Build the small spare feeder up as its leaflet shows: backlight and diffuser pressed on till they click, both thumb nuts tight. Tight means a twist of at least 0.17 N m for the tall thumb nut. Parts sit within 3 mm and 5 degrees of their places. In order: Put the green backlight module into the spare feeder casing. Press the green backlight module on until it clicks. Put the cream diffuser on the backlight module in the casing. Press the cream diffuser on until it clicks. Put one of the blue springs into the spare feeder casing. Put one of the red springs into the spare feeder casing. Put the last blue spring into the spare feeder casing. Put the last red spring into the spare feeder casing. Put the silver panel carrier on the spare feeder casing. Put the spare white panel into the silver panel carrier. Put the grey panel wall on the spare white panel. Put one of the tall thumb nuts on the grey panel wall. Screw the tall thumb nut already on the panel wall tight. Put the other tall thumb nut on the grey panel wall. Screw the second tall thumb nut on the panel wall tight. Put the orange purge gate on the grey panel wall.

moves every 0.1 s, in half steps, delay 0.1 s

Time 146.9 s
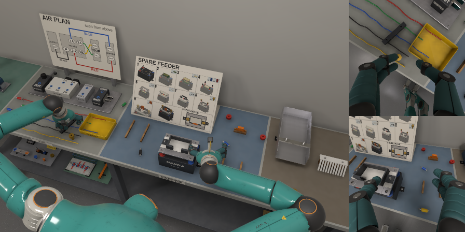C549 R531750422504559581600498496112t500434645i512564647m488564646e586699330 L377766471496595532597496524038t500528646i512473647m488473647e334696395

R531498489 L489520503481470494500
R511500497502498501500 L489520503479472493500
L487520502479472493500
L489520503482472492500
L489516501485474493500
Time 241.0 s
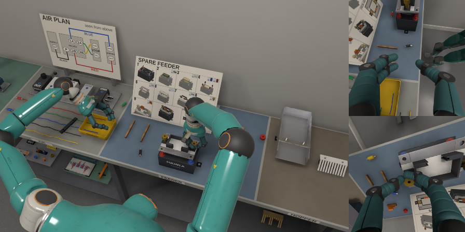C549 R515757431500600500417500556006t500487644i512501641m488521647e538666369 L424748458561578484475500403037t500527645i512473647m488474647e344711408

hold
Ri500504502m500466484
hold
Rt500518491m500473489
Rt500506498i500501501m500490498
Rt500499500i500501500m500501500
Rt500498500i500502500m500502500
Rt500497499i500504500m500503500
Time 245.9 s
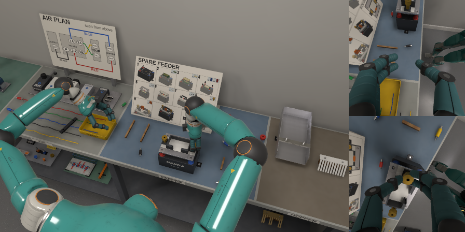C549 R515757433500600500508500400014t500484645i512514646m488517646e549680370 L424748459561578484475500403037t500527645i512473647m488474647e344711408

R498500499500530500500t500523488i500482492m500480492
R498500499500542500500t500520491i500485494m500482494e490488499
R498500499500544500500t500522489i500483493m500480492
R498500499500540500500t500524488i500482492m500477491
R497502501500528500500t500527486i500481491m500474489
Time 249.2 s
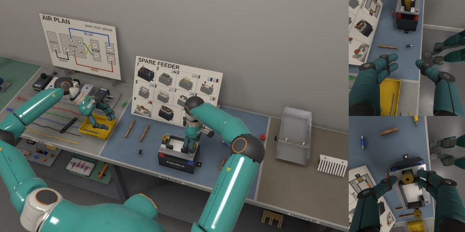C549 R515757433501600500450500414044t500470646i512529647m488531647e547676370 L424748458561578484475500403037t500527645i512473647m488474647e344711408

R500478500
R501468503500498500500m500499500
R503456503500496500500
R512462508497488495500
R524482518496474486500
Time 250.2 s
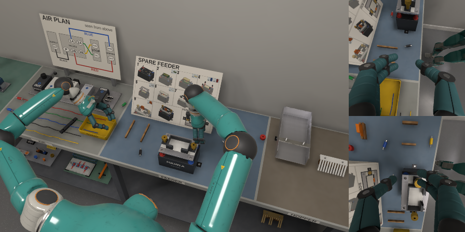C549 R526750440518598498486501401043t500470646i512529647m488530647e541678374 L424748459561578484475500403037t500527645i512473647m488474647e344711408

R540524527495456477500
R539524529496456478500
R542524528498456479500e494508506
R542526528500456479500
R540524527502456480500
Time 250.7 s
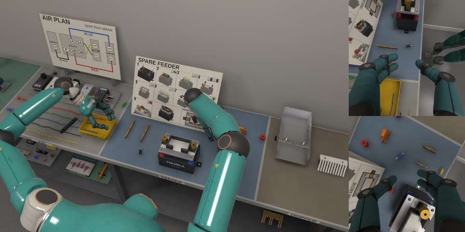C549 R536756447536593504522496403043t500470646i512529647m488530647e538681377 L424748459561578485475500403037t500527645i512473647m488474647e344711408

R542524526503456478500
R544526526505456478500
R542526526506456481500
R542524526508456482500
R542524526510456480500
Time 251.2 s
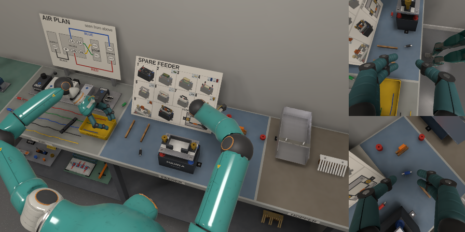C549 R548762455548585524558491419043t500470646i512529647m488530647e542683376 L424748459561578485475500403037t500527645i512473647m488474647e344711408

R543526524512456481500
R543526524514456483500
R543526524514456483500
R542526526514456483500e546532479
R542526526514458483500
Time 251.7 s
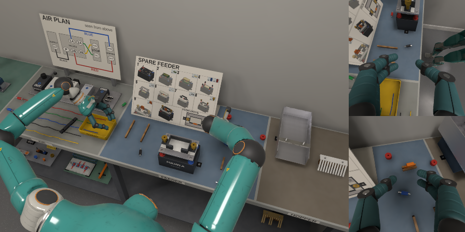C549 R559769462545572553584485448043t500470646i512529647m488530647e551686372 L424748458561578485475500403037t500527645i512473647m488474647e344711408

R541524523513460485500
R536522520512464487500
R528516517512470489500e538540478
R521512513509478492500e533538481
R517508507504486495500e523526486
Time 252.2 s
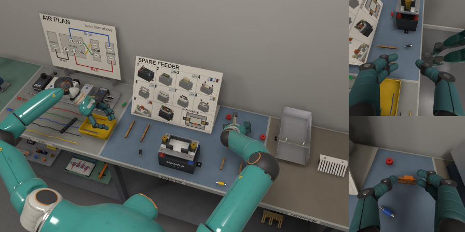C549 R569774469532560574595477477043t500470646i512529647m488530647e561696367 L424748459561578484475500403037t500527645i512473647m488474647e344711408

R507502504e510512495
R501498503503498499500e503504499
Re500502500
R498500499500500500500
R501508503
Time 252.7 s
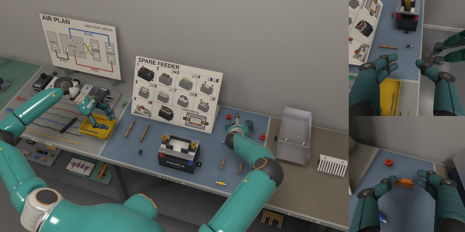C549 R571775470529557577595475483043t500470646i512529647m488530647e564699365 L424748459561578485475500403037t500527645i512473647m488474647e344711408

R507518513
R510528516500502500500
R508534515
R505534512
R502530507
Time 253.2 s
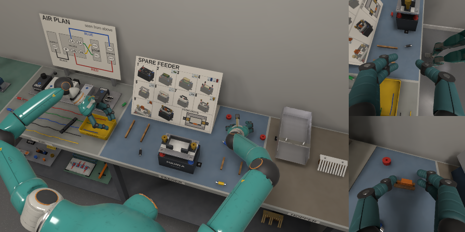C549 R573782473530557576595475482043t500470646i512529647m488530647e562706368 L424748459561578484475500403037t500527645i512473647m488474647e344711408

R501518503
R502508501
hold
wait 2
Rt500509500i500491500m500491500
Rt500513500i500488500m500488500
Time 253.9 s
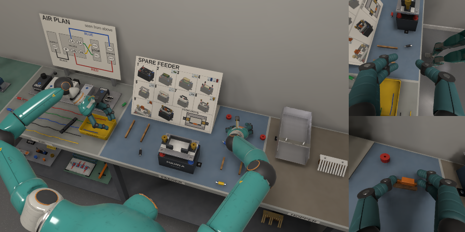C549 R573785474530557577595475482042t500470646i512529647m488530647e562709369 L424748459561578485475500403037t500527645i512473647m488474647e344711408

Rt500513500i500488500m500488500
Rt500502498i500499499m500499499
Rt500505496i500499498m500495497
Rt500508495i500496497m500493496
Rt500511495i500493497m500490496
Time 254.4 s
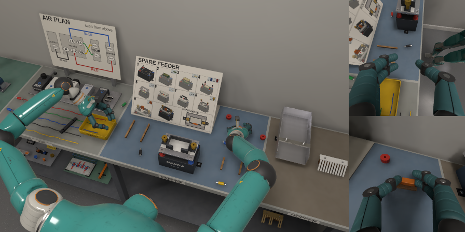C549 R573785474530557577595475482023t500481644i512519646m488523646e562709369 L424748458561578485475500403037t500527645i512473647m488474647e344711408

Ri500493498m500490497
R500498500t500505499i500498500m500491498
R500494500t500503500i500501501m500492498
R500488500
R500480500t500505499m500491498
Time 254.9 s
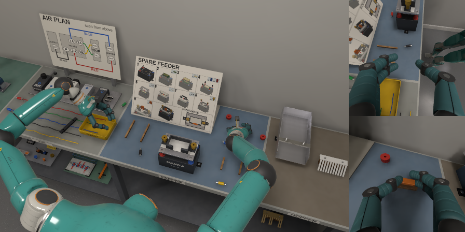C549 R573785474530557577595475482018t500483643i512513644m488522646e562708369 L424748459561578484475500403037t500527645i512473647m488474647e344711408

R500474500i500499500
R502468501
R502472501
hold
hold
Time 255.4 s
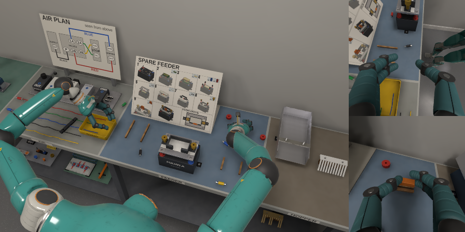C549 R573778474530557577595475482018t500483644i512513644m488522646e562703368 L424748458561578485475500403037t500527645i512473647m488474647e344711408

hold
hold
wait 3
R498498499
hold
R500500500
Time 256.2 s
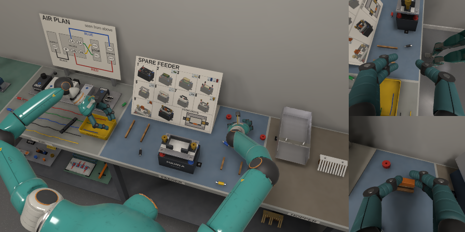C549 R573777474530557577595475482018t500483644i512513644m488522646e562703368 L424748459561578485475500403037t500527645i512473647m488474647e344711408

hold
R498498499
R493482496
R482464490e497462495
R460458479
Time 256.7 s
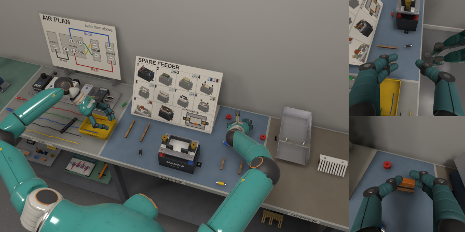C549 R572775473529557577595475482018t500483644i512513644m488522646e562701367 L424748459561578484475500403037t500527645i512473647m488474647e344711408

R441456467
R427462458497500501500
R420460456t500508498i500499500m500490498
R416460455t500510497i500497499m500488497
R416460455497500501500t500511496i500496499m500486496e485454495
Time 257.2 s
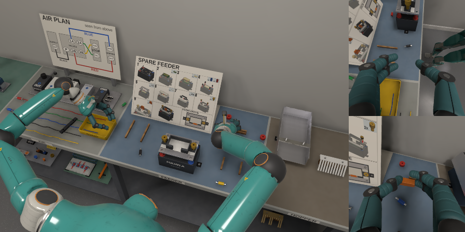C549 R554764463529558576595476482017t500484644i512513644m488522647e563689363 L424748458561578484475500403037t500527645i512473647m488474647e344711408

R416460455t500512495i500495498m500484495e479454500
R416460455t500514494i500495498m500482494e477458501
R416462455t500516493i500495498m500480493e476462503
R416458455t500515493e472462504
R416462455497500501500t500516493i500496499m500478492e467464506
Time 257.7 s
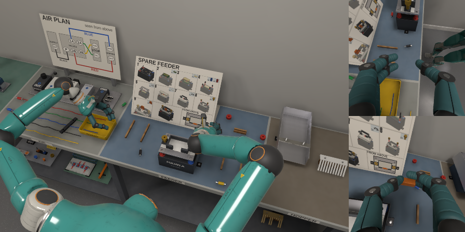C549 R529752449528559576596476483012t500486644i512506642m488523647e557676363 L424748459561578484475500403037t500527645i512473647m488474647e344711408

R415460457m500477492e462462507
R416464455e457464510
R414464454497500501500t500510496i500503502m500481494e453464510
R416468455t500504499i500508504m500485496e450468512
R421482456e449476515
